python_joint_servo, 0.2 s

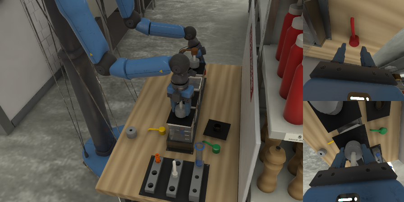R joints 7 10 95 0 -105 96, 493 -265 182, 0 0 -100, 98 -22 0, 49. L joints 6 4 78 1 -61 -1, 523 258 55, 34 3 -94, -8 100 0, 46. Torso joints 826. Base. Camera 656 -1042 920, -26 71 -65, 96 26 -10
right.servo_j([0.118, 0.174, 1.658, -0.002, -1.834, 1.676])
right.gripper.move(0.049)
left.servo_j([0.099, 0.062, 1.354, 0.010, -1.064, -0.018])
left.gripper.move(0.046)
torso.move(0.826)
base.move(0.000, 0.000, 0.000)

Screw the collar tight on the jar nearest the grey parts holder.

right.servo_j([0.117, 0.174, 1.658, -0.002, -1.834, 1.904])
right.gripper.move(0.035)
